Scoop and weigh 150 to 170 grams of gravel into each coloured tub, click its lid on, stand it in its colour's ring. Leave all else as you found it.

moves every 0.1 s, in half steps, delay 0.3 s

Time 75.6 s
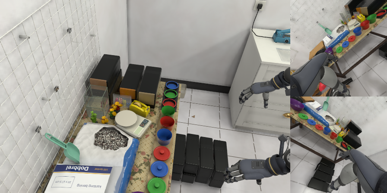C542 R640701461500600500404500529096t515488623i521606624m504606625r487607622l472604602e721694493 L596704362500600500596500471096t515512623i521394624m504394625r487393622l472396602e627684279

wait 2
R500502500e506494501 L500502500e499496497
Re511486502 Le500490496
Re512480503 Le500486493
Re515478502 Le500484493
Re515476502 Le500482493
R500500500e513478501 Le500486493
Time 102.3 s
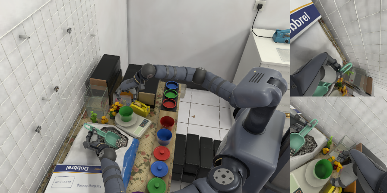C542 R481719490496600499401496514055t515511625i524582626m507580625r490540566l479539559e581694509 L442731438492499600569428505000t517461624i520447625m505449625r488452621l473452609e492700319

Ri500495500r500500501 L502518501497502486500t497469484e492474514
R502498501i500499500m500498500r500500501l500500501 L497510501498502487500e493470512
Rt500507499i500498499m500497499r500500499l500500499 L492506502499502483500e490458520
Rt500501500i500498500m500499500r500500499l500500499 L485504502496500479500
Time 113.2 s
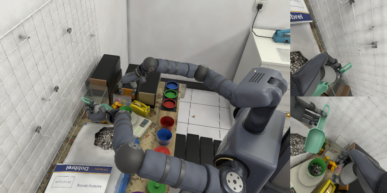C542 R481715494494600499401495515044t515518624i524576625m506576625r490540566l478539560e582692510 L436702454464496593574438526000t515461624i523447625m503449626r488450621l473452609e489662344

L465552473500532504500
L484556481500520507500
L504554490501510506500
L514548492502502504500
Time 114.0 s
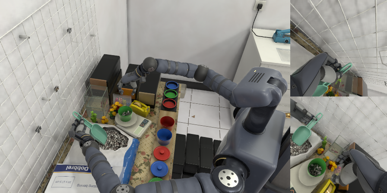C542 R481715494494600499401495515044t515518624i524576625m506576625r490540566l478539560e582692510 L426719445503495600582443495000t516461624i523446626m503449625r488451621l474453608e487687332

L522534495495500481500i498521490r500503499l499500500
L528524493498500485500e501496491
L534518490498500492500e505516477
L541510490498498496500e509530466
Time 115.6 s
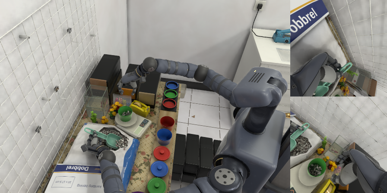C542 R481715494494600499401495515044t515518624i524576625m506576625r490540566l478539560e582692510 L442735437491500600562422506000t516461624i521446626m503449625r488452621l473453609e491696320

L469506497501494479500
L466504491501492479500
L468504487499488478500i498517491r501506497l502502499e498482511
Re498502499 L471506482500486477500e501506498
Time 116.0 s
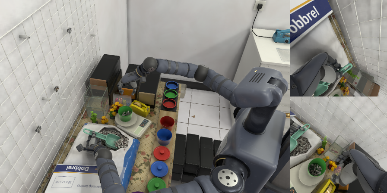C542 R481715494494600499401495515044t515518624i524576625m506576625r490540566l478539560e582692510 L438737437490503599550413507000t514461624i521447625m503449626r487451622l472451609e489685326

L479508480501488475500
L485508479501488472500
L490508478502486471500t500469485i495515493m502507496r502508496
L493508477502486471500
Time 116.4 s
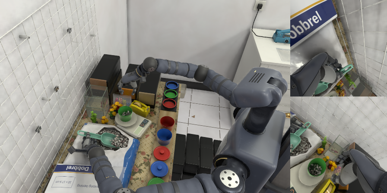C542 R481715494494600499401495515044t515518624i524576625m506576625r490540566l478539560e582692510 L433737435484504599537408510000t514462624i524449625m503449625r487451622l472450610e488683327

L497506475502486471500
L500502474505486470500
L505498477506486468500
L506494483508486465500
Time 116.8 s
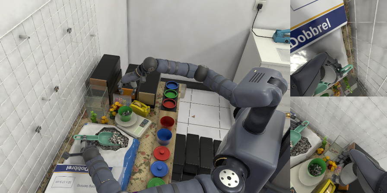C542 R481715494494600499401495515044t515518624i524576625m506576625r490540566l478539560e582692510 L430738430474508596514402512000t514462624i521448625m504450626r487451622l473451609e489684325

L508490486509488463500
L514488492510490461500
L519488495510490461500t501470485l503503499
L522486495509492463500
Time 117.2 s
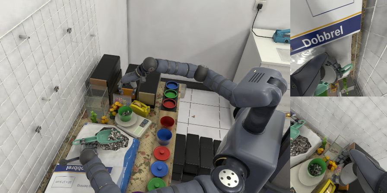C542 R481715494494600499401495515044t515518624i524576625m506576625r490540566l478539560e582692510 L430738426467511594489401507000t514462624i520448625m504449626r488451622l472451609e490685322

L521488496507494469500
L517492499506494478500
L511496502
L503496502
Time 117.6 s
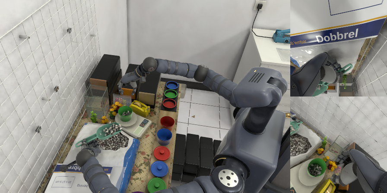C542 R481715494494600499401495515044t515518624i524576625m506576625r490540566l478539560e582692510 L434736424464514592465406500000t514462624i520448625m504449626r488451622l473451609e490686320

L499492509496498510500
L497486517493494519500
L499478528488490528500
L502474532485488535500
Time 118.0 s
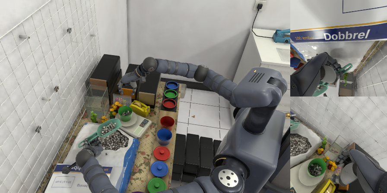C542 R481715494494600499401495515044t515518624i524576625m506576625r490540566l478539560e582692510 L436735425462514591457410497000t514462624i520448625m504449625r488451622l473452609e490685319

L505472534487488537500e499408551
L508474533487490532500t502470486m500507497r501507496l501502499e505404560
L510478525490492524500e506436548
L508484517494492517500
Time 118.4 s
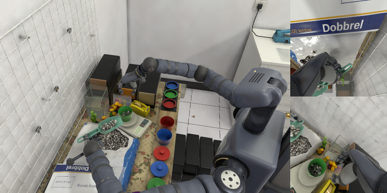C542 R481715494494600499401495515044t515518624i524576625m506576625r490540566l478539560e582692510 L435731429454514588475403502000t514462624i520448625m504449625r488451622l473452609e489676324

L504490509496494510500
L501496503
hold
hold
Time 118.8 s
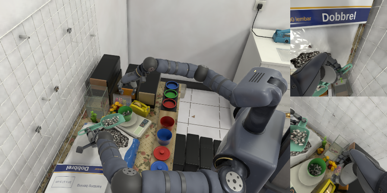C542 R481715494494600499401495515044t515518624i524576625m506576625r490540566l478539560e582692510 L437726435446510584495401509000t514462624i520447625m503449626r487452621l473452609e490662334

hold
hold
hold
hold
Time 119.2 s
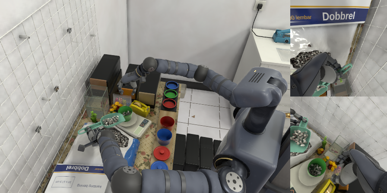C542 R481715494494600499401495515044t515518624i524576625m506576625r490540566l478539560e582692510 L436726435446510583496401510000t514462624i520447625m503449626r487452621l473452609e490662334

hold
hold
Lr502508496l501501499
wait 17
Lt503471486r503509495
hold
hold
Lr501508495
hold
hold
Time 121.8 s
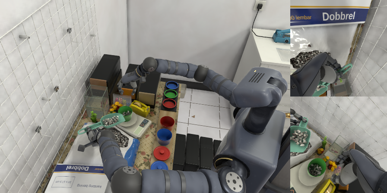C542 R481715494494600499401495515044t515518624i524576625m506576625r490540566l478539560e582692510 L436726435446510583496401509000t515462624i520447625m503449626r488452621l473452608e490662334

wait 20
Lm502507496l500501500
hold
hold
hold
Lm500506497
hold
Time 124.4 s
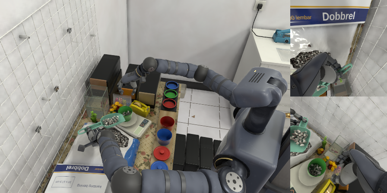C542 R481715494494600499401495515044t515518624i524576625m506576625r490540566l478539560e582692510 L436726435446510583496401509000t515462624i520447625m504449626r487452621l472452609e490662334

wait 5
Ll502501499
hold
hold
hold
hold
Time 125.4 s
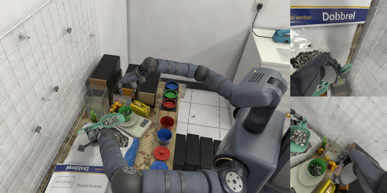C542 R481715494494600499401495515044t515518624i524576625m506576625r490540566l478539560e582692510 L436726435446510583496401509000t515462624i520447625m504449626r487452621l472452609e490662334

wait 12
Lt503471487l500501500
hold
hold
hold
hold
hold
L500498507499500502500
L499494516498498503500e496510510
L501490529496494507500e494516522
L501486540494492510500
L501482552493490512500
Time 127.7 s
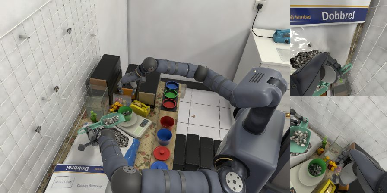C542 R481715494494600499401495515044t515518624i524576625m506576625r490540566l478539560e582692510 L436726437445510583497401510000t515462624i520447625m504449626r487452621l472452609e490663335

L501480555492490514500
L503478551489490517500
L506476544488492519500
L509474531486494522500
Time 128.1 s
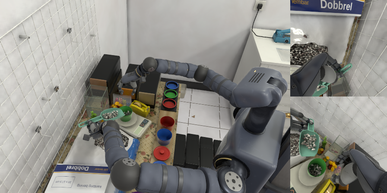C542 R481715494494600499401495515044t515518624i524576625m506576625r490540566l478539560e582692510 L436723445440510579504401515000t515462624i520447625m504449626r487452621l472452609e489664342

L511472521484496526500t504471486l502501499
L515472514483498527500e514474534
L517470511485500528500
L518472509487500525500
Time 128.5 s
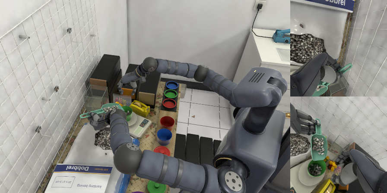C542 R481715494494600499401495515044t515518624i524576625m506576625r490540566l478539560e582692510 L437718453434508575518405526000t515462624i520447625m504449626r487452621l472452609e490661354

L518478509487500520500
L515480509489500517500
L512484507492498514500
L510486506493498512500
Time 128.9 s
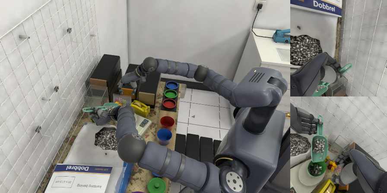C542 R481715494494600499401495515044t515518624i524576625m506576625r490540566l478539560e582692510 L441711456433503574537415537000t515462624i520447625m504449626r487452621l473452608e494656362

L509488505494500510500
L509488505495500509500
L510488504494500510500
L513486506493500512500l500501500
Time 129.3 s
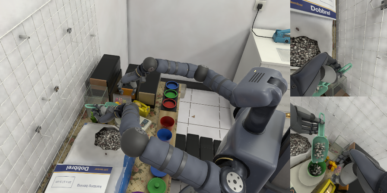C542 R481715494494600499401495515044t515518624i524576625m506576625r490540566l478539560e582692510 L443708457432502574544420542000t515462624i520447625m504449626r487452621l473452608e495654365

L514484508494500513500
L515484509494500513500e503504511
L515486507493500512500e500508507
L510490506494500510500e497512505
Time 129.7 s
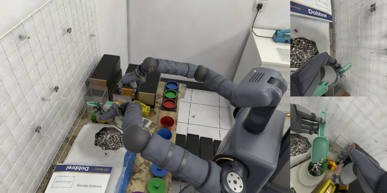C542 R481715494494600499401495515044t515518624i524576625m506576625r490540566l478539560e582692510 L445705459432499574551427546000t515462624i520447625m504449626r487452621l473453608e497652369

L505492503e496508502
L502498501499500502500e497506501
hold
hold
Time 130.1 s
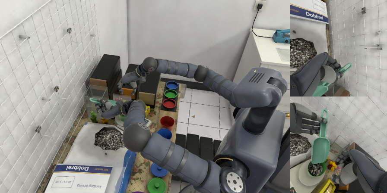C542 R481715494494600499401495515044t515518624i524576625m506576625r490540566l478539560e582692510 L447703460433498574556433549000t515462624i520447625m504449626r487452620l473453608e497654370

hold
L494490494502502501500
L486486484502504501500
L473488460503504499500
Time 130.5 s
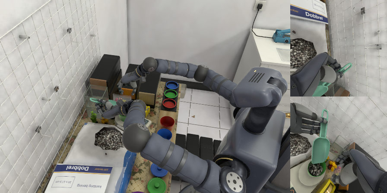C542 R481715494494600499401495515044t515518624i524576625m506576625r490540566l478539560e582692510 L448703460433498574556433549000t515462624i520447625m504449626r487452620l473453608e496655369

L466496437504504498500
L464506414502502497500
L466512404503502495500
L466514399503500495500e485520394
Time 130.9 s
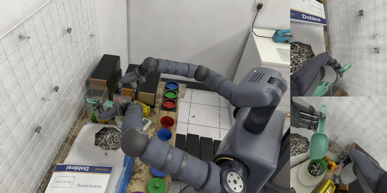C542 R481715494494600499401495515044t515518624i524576625m506576625r490540566l478539560e582692510 L444701455434497575557432547000t515462624i520447625m504449626r487452620l473453608e495654364

L466516399503500495500e490530390
L466518399503500495500e496544389
L466518399503500495500e503544392
L466518399503500495500e512548392
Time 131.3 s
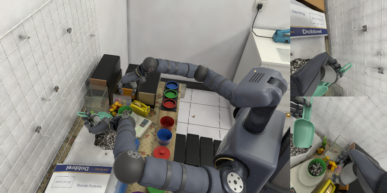C542 R481715494494600499401495515044t515518624i524576625m506576625r490540566l478539560e582692510 L436703434435497576555429545000t515462624i520447625m504449626r487452620l473453608e492656343

L467516402503500495500e520544399
L469518406503500495500e525546410
L472520412e528540421
L480528429501500498500e524530442
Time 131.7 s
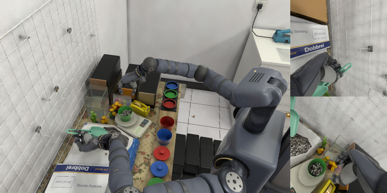C542 R481715494494600499401495515044t515518624i524576625m506576625r490540566l478539560e582692510 L429708410435498576552426543000t515462624i520447625m504449626r487452620l473453608e494667315

L486532451
L492536474
L497534489e501526494
L503524499e498524499
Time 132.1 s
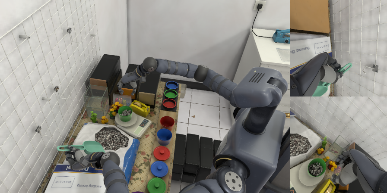C542 R481715493494600499401495515044t515518624i524576625m506576625r490540566l478539560e582692510 L424712396435498576551425542000t515462624i520447625m504449626r487452620l473453608e498673303

L506514509
L512504519
L518502528
L520500529
